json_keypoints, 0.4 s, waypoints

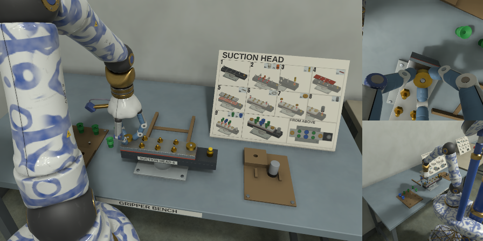R 410 -48 951, 0 0 -100, 94 -33 0, 22, tips 0 -19 146, 17 9 146, -16 9 146. Base. Camera -243 -196 1494, 81 -1 -59, 0 -100 1
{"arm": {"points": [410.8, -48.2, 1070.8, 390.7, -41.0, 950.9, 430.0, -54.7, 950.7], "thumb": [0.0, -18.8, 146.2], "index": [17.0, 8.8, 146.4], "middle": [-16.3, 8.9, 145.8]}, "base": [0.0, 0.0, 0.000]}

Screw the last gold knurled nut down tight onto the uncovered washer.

{"arm": {"points": [411.2, -47.7, 1071.4, 406.6, -34.3, 951.5, 415.6, -59.8, 951.3], "thumb": [0.0, -3.9, 138.8], "index": [-3.0, -1.2, 135.4], "middle": [1.7, 0.9, 136.8]}, "base": [0.1, 0.0, 0.000]}
